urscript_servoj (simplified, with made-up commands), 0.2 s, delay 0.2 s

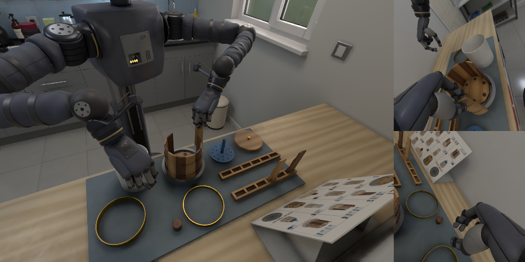R joints 71 69 -73 119 59 -65 44, 519 -273 1101, 0 0 -100, 99 17 0, 18, tips 15 31 125, 24 63 126, 6 64 125, -10 40 66, -21 40 59. L joints 86 41 -94 113 91 -47 -10, 444 24 1079, 0 -3 -100, -16 99 -3, 3, tips 15 -37 125, 24 -54 126, 7 -56 126, -10 -42 56, -22 -42 51. Torso joints 819. Base. Camera 802 -388 1530, -50 55 -67, 72 70 5
right: servoj([1.2454, 1.2018, -1.2665, 2.0803, 1.0362, -1.1420, 0.7754])
right: rq_move(208)
right: set_thumb([0.015, 0.031, 0.125])
right: set_index([0.024, 0.063, 0.126])
right: set_middle([0.006, 0.064, 0.125])
right: set_ring([-0.010, 0.040, 0.066])
right: set_little([-0.021, 0.040, 0.059])
left: servoj([1.5016, 0.7091, -1.6417, 1.9787, 1.5906, -0.8201, -0.1794])
left: rq_move(248)
left: set_thumb([0.015, -0.037, 0.125])
left: set_index([0.024, -0.054, 0.126])
left: set_middle([0.007, -0.056, 0.126])
left: set_ring([-0.010, -0.042, 0.056])
left: set_little([-0.022, -0.042, 0.051])
set_torso([0.819])
set_base([0.000, 0.000, 0.0000])

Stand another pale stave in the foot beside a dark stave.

right: servoj([1.2440, 1.2026, -1.2671, 2.0803, 1.0353, -1.1400, 0.7757])
right: set_thumb([0.015, 0.030, 0.125])
right: set_little([-0.022, 0.040, 0.059])
left: servoj([1.4932, 0.6966, -1.6613, 1.9846, 1.5572, -0.7971, -0.1526])
left: rq_move(255)
left: set_thumb([0.016, -0.048, 0.122])
left: set_index([0.023, -0.047, 0.124])
left: set_middle([0.006, -0.051, 0.124])
left: set_ring([-0.011, -0.042, 0.056])
left: set_little([-0.021, -0.041, 0.052])
set_base([0.000, 0.000, -0.0002])
